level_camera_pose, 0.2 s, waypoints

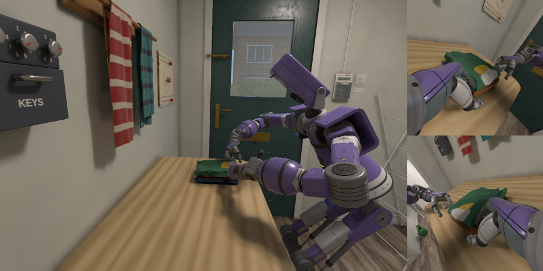R 186 390 1127, 33 59 -74, -91 0 -41, 18, tips 15 23 124, 16 70 125, 6 43 74, -10 40 67. L 184 388 938, 40 59 70, 87 0 -50, 19, tips 15 -23 124, 15 -70 125, 6 -44 74, -10 -40 66. Base. Camera 449, 0 21 98, 100 -2 0
R546597532533559426409500459018t500500500i500500500m500500500r500500500 L546597484540559570587500450019t500500500i500500500m500500500r500500500 B500500500

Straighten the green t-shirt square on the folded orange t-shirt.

Rr500500499 L546597485540559570587500450019i499500500m500500501
